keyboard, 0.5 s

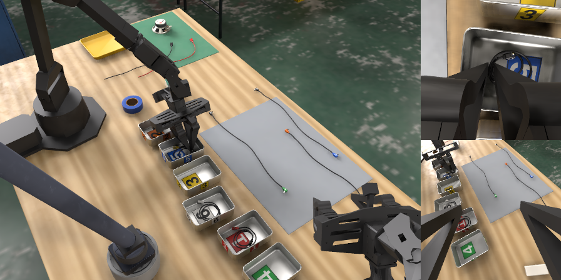R 204 526 341, -18 59 79, 98 7 17, 66. L -54 730 646, 19 94 -30, -84 0 -54, 6. Camera 1594, 0 74 67, 100 0 0

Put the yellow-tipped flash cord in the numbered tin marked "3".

L> x6
